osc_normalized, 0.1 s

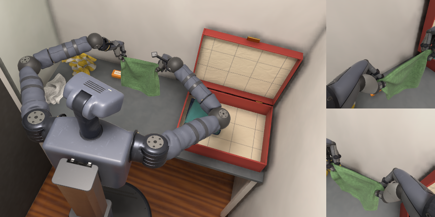R 608 -132 274, 1 42 -91, 100 -1 0, 0, tips 15 37 125, 21 51 126, 8 48 126, -12 47 122, -28 49 109. L 628 56 273, -8 -36 -93, -98 21 0, 0, tips 16 -38 125, 22 -50 126, 4 -48 126, -12 -47 122, -28 -49 109. Base. Camera -425 -290 1484, 55 6 -83, 20 -98 7

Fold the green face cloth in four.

[0.000, 0.000, 0.000, 0.000, 0.000, 0.000, 1.00, 0.000, 0.000, 0.000, 0.000, 0.000, 0.000, 0.000, 0.000, 0.000, 0.000, 0.000, 0.000, 0.000, 0.000, 0.000, 0.000, 0.000, 0.000, 0.000, 0.000, 0.000, 1.00, 0.000, 0.000, 0.000, 0.000, 0.000, 0.000, 0.000, 0.000, 0.000, 0.000, 0.000, 0.000, 0.000, 0.000, 0.000, 0.000, 0.000, 0.000]
